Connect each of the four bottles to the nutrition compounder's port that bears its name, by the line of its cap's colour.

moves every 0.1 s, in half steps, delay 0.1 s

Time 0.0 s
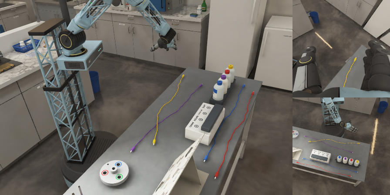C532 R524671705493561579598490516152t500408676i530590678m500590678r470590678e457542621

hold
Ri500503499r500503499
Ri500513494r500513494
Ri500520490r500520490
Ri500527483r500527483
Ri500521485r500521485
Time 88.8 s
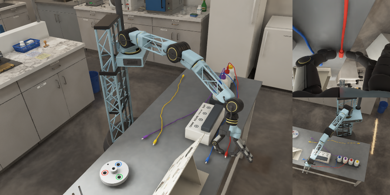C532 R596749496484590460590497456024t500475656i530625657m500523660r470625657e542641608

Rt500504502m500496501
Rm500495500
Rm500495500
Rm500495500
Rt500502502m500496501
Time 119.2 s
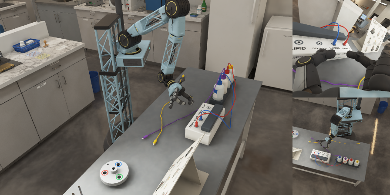C532 R551713570546529416428456446030t500472658i530625657m500525661r470622660e539576635

R471482477506482532500r500503497
R473484478506480532500
R473486478507478530500
R471488477507478530500r500503497
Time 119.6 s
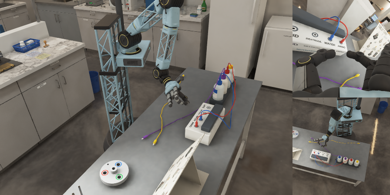C532 R545709566549544425450444434030t500472658i530625657m500525661r470620661e530565639

R471490478507480530500
R472492479507478530500r500503497
R472492479507478530500r500503497
R471490478507478530500r500503497
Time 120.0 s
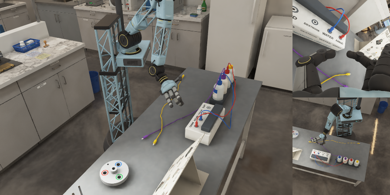C532 R539708561549559435475438425030t500472658i530625657m500525661r470619662e521557641

R471490478506478532500r500506494
R472492479504478531500
R473494478505478530500
R471496477505478530500
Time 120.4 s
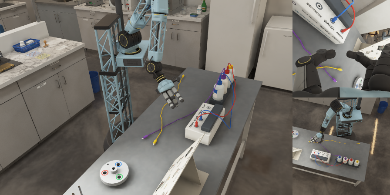C532 R533707557544572446503439421030t500472658i530625657m500525661r470619662e514551642

R470498476503476529500e475490496
R470500476503474529500e478494491
R471502474503474529500
R469504473502474528500
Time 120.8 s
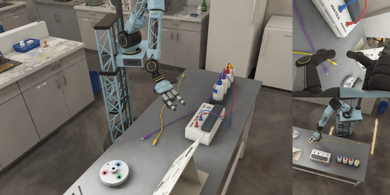C532 R526707552536582456531445423030t500472658i530625657m500525661r470619662e508550640

R467506472500474527500
R470506471500474527500
R468508470500474527500
R468510470500472527500
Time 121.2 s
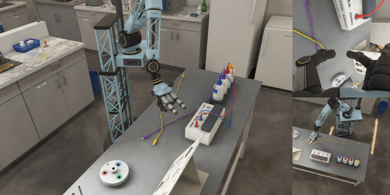C532 R519708545527589462556454432030t500472658i530625657m500525661r470619662e506551637

R470514471500472527500
R470516471498474526500
R467522472495474527500
R466528469494472526500
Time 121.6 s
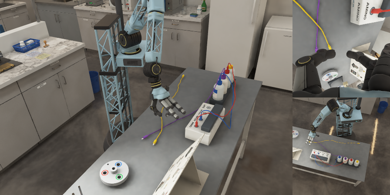C532 R511711539517593466577466446030t500472658i530625657m500525661r470619662e512557633

R468536470494472526500
R466540469492474525500
R463546470492474525500
R463550470491474522500
